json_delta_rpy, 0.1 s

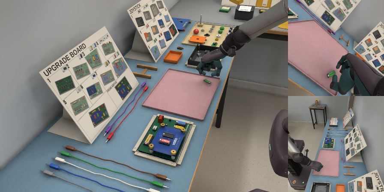R 440 -246 39, 0 -1 -100, 100 6 0, 12, tips 17 28 106, 17 65 108, 6 43 74, -10 40 66, -21 39 60. Base. Camera 276 859 693, 33 -75 -57, -92 -39 -3

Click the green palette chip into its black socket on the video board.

{"arm": {"position": {"x": 0.3, "y": -0.2, "z": -0.2}, "rotation": {"roll": 0.0, "pitch": 0.0, "yaw": 3.9}}}
